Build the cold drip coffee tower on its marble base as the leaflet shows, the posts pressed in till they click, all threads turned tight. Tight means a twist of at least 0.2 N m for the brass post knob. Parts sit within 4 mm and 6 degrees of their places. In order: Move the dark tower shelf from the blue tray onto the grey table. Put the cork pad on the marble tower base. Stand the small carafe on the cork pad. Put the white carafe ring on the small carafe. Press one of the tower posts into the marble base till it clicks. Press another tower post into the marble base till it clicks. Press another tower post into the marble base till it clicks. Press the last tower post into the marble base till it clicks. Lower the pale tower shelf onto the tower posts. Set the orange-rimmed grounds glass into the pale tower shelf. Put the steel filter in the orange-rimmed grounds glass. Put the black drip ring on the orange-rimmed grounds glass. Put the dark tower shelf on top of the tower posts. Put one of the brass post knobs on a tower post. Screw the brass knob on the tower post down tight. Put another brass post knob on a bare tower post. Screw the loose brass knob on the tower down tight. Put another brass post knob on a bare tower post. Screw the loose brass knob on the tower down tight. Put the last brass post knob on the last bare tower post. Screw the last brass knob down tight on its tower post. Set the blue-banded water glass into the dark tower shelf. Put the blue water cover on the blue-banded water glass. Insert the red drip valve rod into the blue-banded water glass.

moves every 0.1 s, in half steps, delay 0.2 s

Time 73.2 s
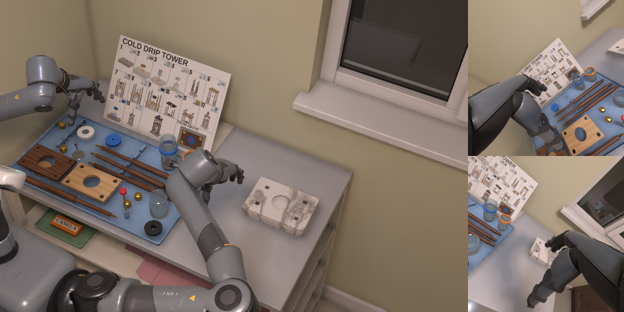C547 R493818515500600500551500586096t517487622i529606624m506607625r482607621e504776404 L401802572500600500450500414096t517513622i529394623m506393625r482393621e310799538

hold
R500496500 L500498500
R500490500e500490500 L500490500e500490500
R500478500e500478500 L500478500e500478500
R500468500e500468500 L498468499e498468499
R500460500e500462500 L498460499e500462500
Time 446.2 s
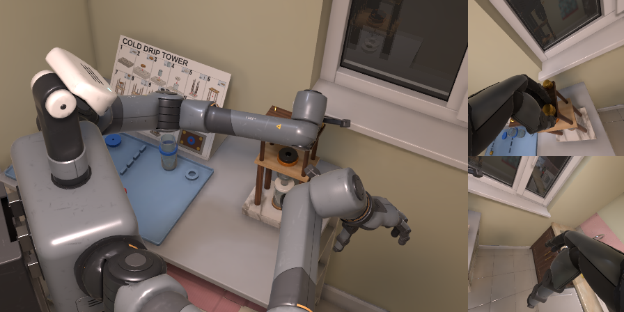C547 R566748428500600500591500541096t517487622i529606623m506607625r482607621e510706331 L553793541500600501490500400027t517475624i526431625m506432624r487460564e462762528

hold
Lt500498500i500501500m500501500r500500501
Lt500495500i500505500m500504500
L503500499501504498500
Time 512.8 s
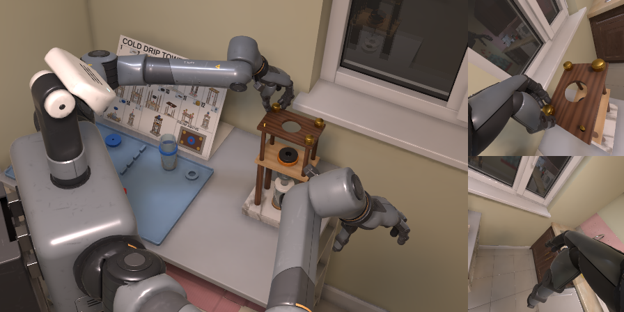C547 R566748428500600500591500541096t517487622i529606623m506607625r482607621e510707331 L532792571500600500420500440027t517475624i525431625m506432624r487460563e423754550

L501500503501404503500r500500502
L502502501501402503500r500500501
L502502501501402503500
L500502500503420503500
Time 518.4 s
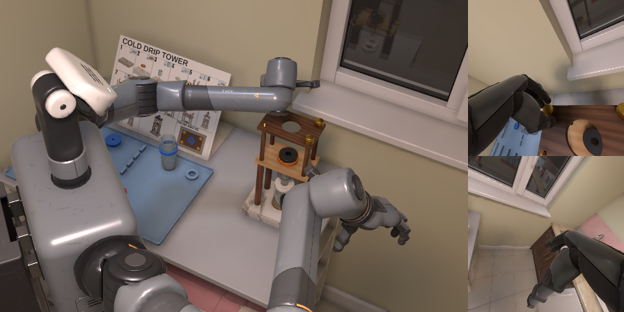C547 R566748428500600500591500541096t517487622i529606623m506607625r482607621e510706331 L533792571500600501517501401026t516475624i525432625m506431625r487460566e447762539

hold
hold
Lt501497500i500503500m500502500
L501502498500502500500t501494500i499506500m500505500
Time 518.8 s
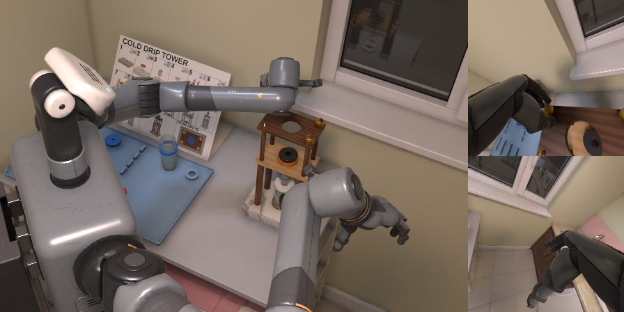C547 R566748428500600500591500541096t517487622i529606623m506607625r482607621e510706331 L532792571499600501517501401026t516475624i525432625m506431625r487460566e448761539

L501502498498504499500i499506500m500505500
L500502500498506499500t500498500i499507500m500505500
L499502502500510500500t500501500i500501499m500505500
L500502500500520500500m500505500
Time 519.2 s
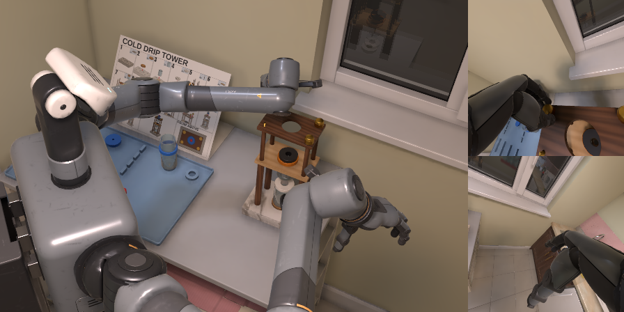C547 R566748428500600500591500541096t517487622i529606623m506607625r482607621e510706331 L533793571500600500514501401019t517472624i525435626m506436625r487460566e447762539

L500502500500532500500t500494499i500505499m500501500
L500500500500558500500t501490498i499508499m500502498r500500498
L498498499500586500500t500491498r500500497
L498498499498598499500t501492498
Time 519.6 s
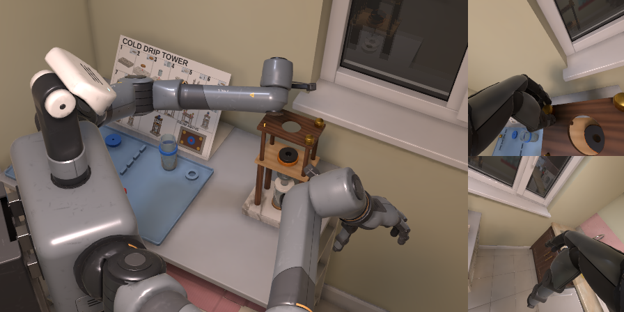C547 R566748428500600500591500541096t517487622i529606623m506607625r482607621e510706332 L533793571499600501487501401017t517472624i525437625m506439625r487460566e440762543

L497498501498600499500t501491498i499507498m500503499r500500497
L497498501500600500500t501490497i499508497m500504498r500500497
L498500499500600500500t501489497i499509497
L498500499498600499500t500488496m500505498r500500497
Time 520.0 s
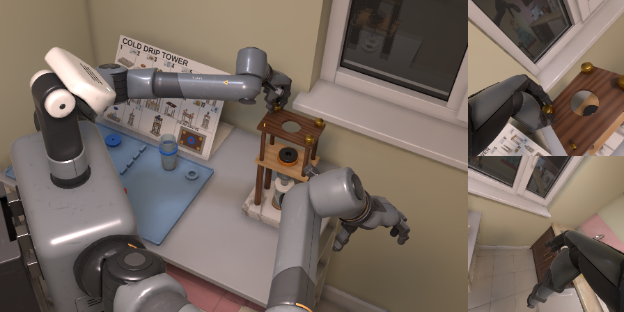C547 R566748428500600500591500541096t517487622i529606623m506607625r482607621e510706331 L533793571499600501417500444016t517470624i525437625m506439624r487460561e424758549

L498498499498600499500t500488497
L499498502500600500500r500499497
L499498502499600502500
L499498502497598501500
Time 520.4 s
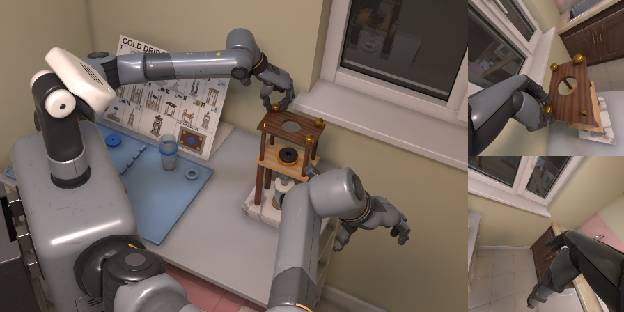C547 R566748428500600500591500541096t517487622i529606623m506607625r482607621e510706331 L533793571499600502400499507016t517470624i525437625m506439624r487460559e423752551

L500498500497600501500r500499499
L502498501500602500500
L502498501499602502500
L503498499499588502500
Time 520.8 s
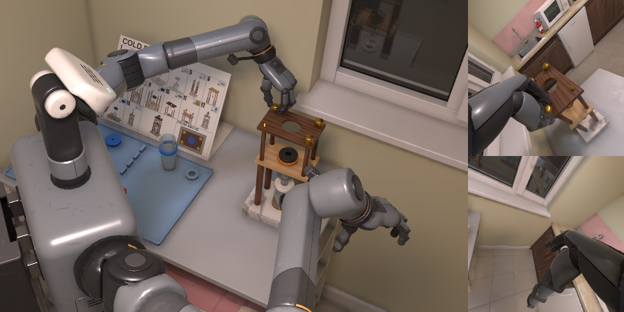C547 R566748428500600500591500541096t517487622i529606623m506607625r482607621e510706331 L533793572501600502438499579015t517470624i525437625m506439624r487458557e442748548

L501498498499550502500
hold
hold
hold
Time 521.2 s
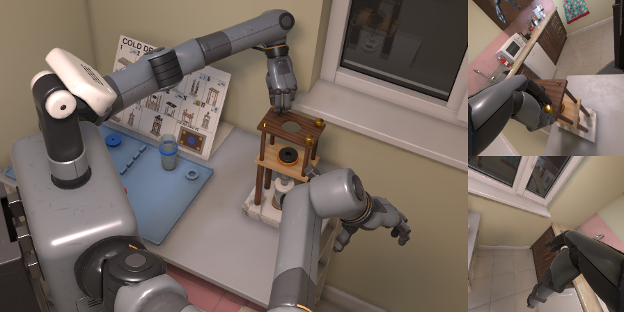C547 R566748428500600500591500541096t517487622i529606623m506607625r482607621e510706332 L533793571501600501466499594015t517470624i525437625m506439624r487458557e460740540

Lt500492498i499506498m500502499
Lt500498500i500502500m500501500
L500498500500502500500t500501500i500499500m500499500
Lt500501500i500498500m500499500
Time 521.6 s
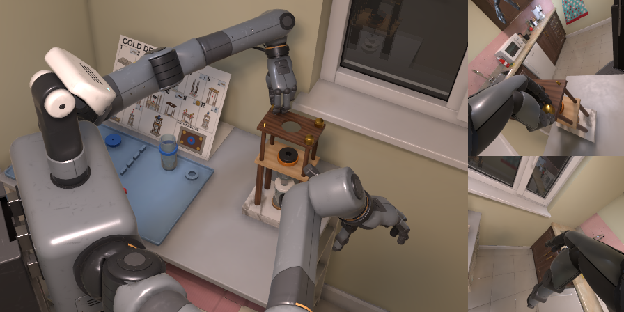C547 R566748428500600500591500541096t517487622i529606623m506607625r482607621e510706332 L533793571500600501466499594017t517471624i525436625m506438625r487458557e460740540

Lt500502500i500498500m500498500
Lt500502500i500498500m500497500
Lt500505500i501495500m500494500r500501502
Lt500503500r500501505
Li500498499r500502506
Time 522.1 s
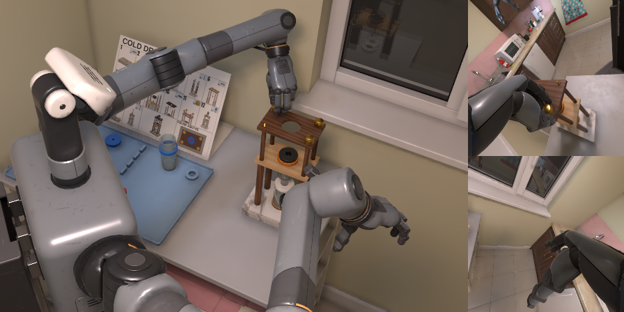C547 R566748428500600500591500541096t517487622i529606623m506607625r482607621e510706331 L533793571500600501466499594022t517473624i525434625m506436625r487458557e461740540

Lr500501506
L500498500500496500500t500499500r500500505
L497498501499484502500
L497500503499466502500r500500502
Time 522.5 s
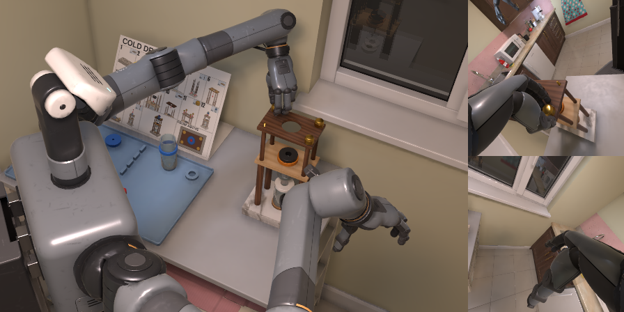C547 R566748428500600500591500541096t517487622i529606623m506607625r482607621e510706331 L533793571500600501465499594028t517476624i526431624m506431625r487460565e460740540

L497500503500442500500
L496498500501422498500
L494498498501410498500
L496500498501402498500e392518525
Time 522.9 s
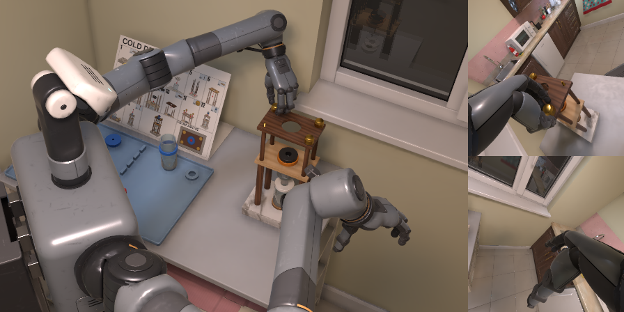C547 R566748428500600500591500541096t517487622i529606623m506607625r482607621e510706331 L533793572499600501437498578027t517475624i526431624m506431625r487460567e443748548

L499500497499402497500
L502500496499404497500
L503500497499432497500i500501500
L503500499501472498500
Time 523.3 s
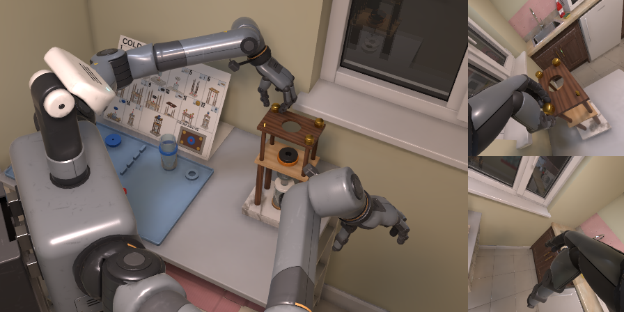C547 R566748428500600500591500541096t517487622i529606623m506607625r482607621e510706332 L532792572499600501402499517027t517475624i526430624m506431625r487460567e423750551

L500500500501494498500
hold
hold
hold
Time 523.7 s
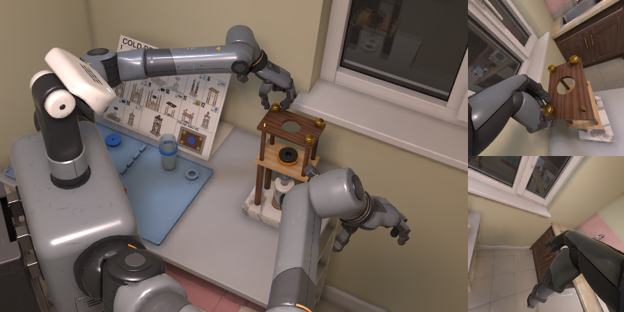C547 R566748428500600500591500541096t517487622i529606623m506607625r482607621e510706331 L532792571500600501400500496027t517475624i525431624m506431625r487460567e421751551

L500500500
Lt500494499i500503500m500504500
L502502501499502502500t500493499i500504500m500505500
L502502501499506502500i500504500m500505500
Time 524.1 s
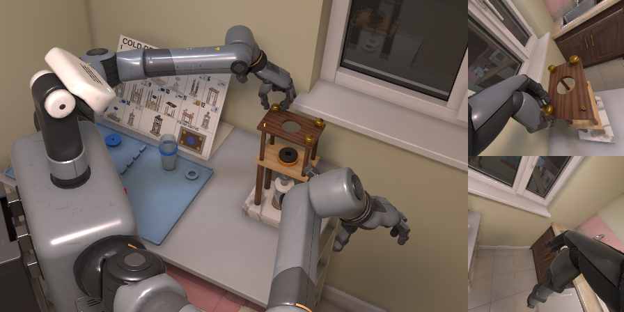C547 R566748428500600500591500541096t517487622i529606623m506607625r482607621e510706331 L532792571500600501400500496027t517475624i525431624m506431625r487460567e421751551

L500500500500508500500t500501500i500505500m500505500
L500500500500512500500i500499500m500505500
L500500500500522500500t500498499i500501499m500501499
L500500500500536500500t501492498i500503499m500502498r500500498
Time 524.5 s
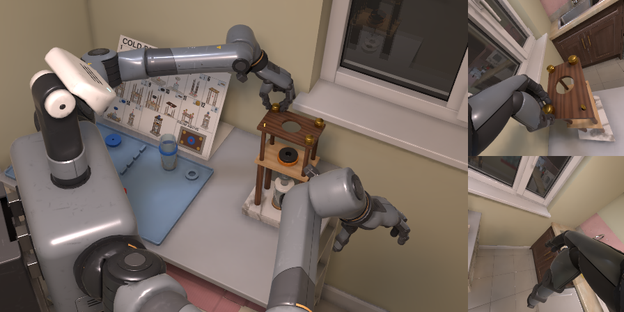C547 R566748428500600500591500541096t517487622i529606623m506607625r482607621e510706331 L532793571499600501400499502019t517472624i525435625m506437625r487460567e423751551

L498500499500554500500t501490498i500505499m500503498r500500497
L500498500500568500500t500492498
L500498500500572500500i500506499m500504499r500500497
L501498498500564500500t500492498m500505498r500500497
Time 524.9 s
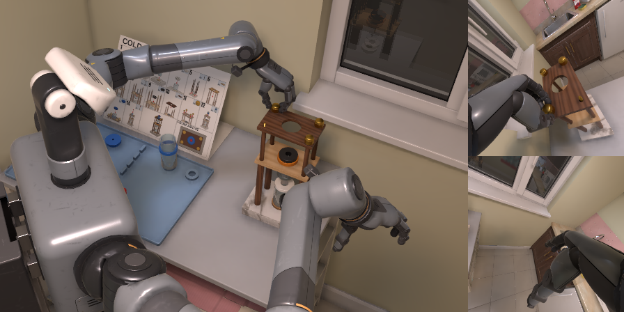C547 R566748428500600500591500541096t517487622i529606623m506607625r482607621e510706331 L532793572499600501408499539017t517469623i525434625m506437624r487460564e430750551

L501498498500536500500t501491498i499507498
Lt501490497i500506498r500500497
Lt501490498i500505499m500503499
L498498499500500500500t500493498i500503499m500501499r500499497
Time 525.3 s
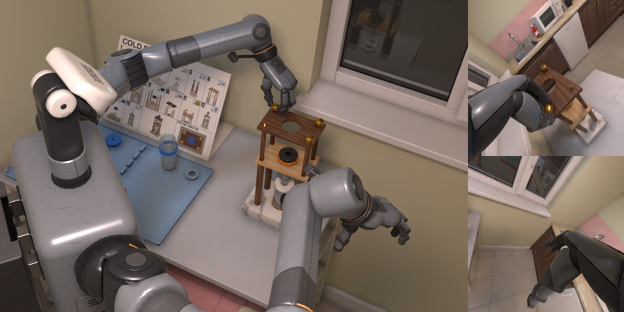C547 R566748428500600500591500541096t517487622i529606623m506607625r482607621e510706331 L533793571500600500424499564016t517470623i525436624m506439624r487460561e438749549

hold
Lm500502499r500499498
L500498500500498500500t500496499i500503499
L498496499500494500500t500499500i500501500m500501500r500500501
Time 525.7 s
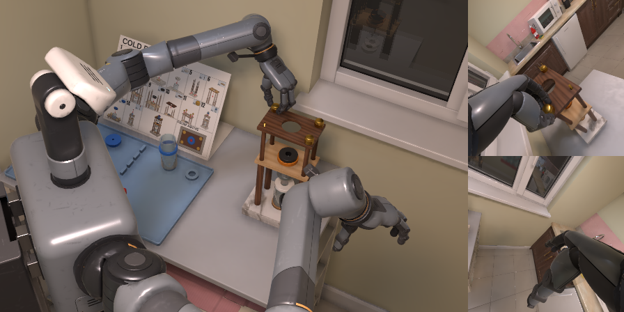C547 R566748428500600500591500541096t517487622i529606623m506607625r482607621e510706331 L532793572500600500424500565017t517470623i525435624m506438624r487459558e438749549

L498496499502478501500t500501500i500499500m500499500r500501501
L498498499502442501500t500501500i500498500m500498500
L496498498501414498500t500502500i500498500m500498500
L497498497501406498500t501502500i500497500m500497500
